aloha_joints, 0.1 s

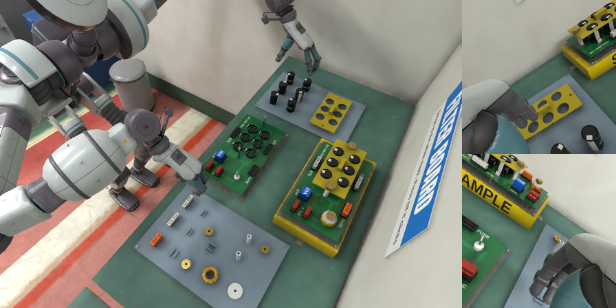R joints 123 53 -78 129 58 -88 73, 673 -139 902, 0 0 -100, 100 0 0, 35, tips 22 30 153, 34 86 154, 9 86 154. L joints 19 110 19 108 90 -50 31, 721 487 973, 0 -1 -100, -100 0 0, 119, tips 21 14 152, 30 -130 154, 6 -130 154. Torso joints 268. Base. Camera 1031 -477 1721, -31 50 -81, 84 54 2
[0.326, 1.924, 0.327, 1.890, 1.577, -0.877, 0.546, 1.00, 0.021, 0.014, 0.152, 0.030, -0.130, 0.154, 0.006, -0.130, 0.154, 2.143, 0.931, -1.368, 2.250, 1.012, -1.536, 1.280, 0.30, 0.022, 0.030, 0.153, 0.034, 0.086, 0.154, 0.009, 0.086, 0.154, 0.268, 0.000, 0.000, 0.000]

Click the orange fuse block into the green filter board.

[0.324, 1.926, 0.327, 1.890, 1.576, -0.877, 0.547, 1.00, 0.021, 0.014, 0.152, 0.030, -0.130, 0.154, 0.006, -0.130, 0.154, 2.132, 1.050, -1.355, 2.256, 1.036, -1.473, 1.191, 0.30, 0.022, 0.030, 0.153, 0.034, 0.085, 0.154, 0.009, 0.086, 0.154, 0.268, 0.000, 0.000, 0.000]
